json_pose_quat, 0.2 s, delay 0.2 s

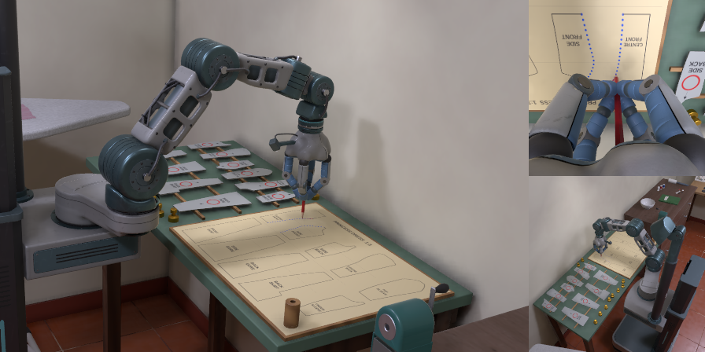R 555 -136 67, 0 0 -100, 71 70 0, 1, tips 0 -10 156, 10 0 157, 0 10 157, -10 0 156. Base. Camera -473 -1566 770, 50 79 -35, 86 -51 7
{"arm": {"position": [0.555, -0.136, 0.067], "rotation": [0.000, 0.387, 0.922, 0.001], "gripper": 0.001, "thumb": [0.000, -0.010, 0.156], "index": [0.010, 0.000, 0.157], "middle": [0.000, 0.010, 0.157], "ring": [-0.010, 0.000, 0.156]}, "base": [0.000, 0.000, 0.000]}

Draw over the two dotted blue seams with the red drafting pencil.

{"arm": {"position": [0.534, -0.131, 0.066], "rotation": [-0.002, 0.387, 0.922, 0.001], "gripper": 0.000, "thumb": [0.000, 0.016, 0.138], "index": [-0.031, 0.000, 0.118], "middle": [0.000, -0.032, 0.117], "ring": [0.031, 0.000, 0.118]}}
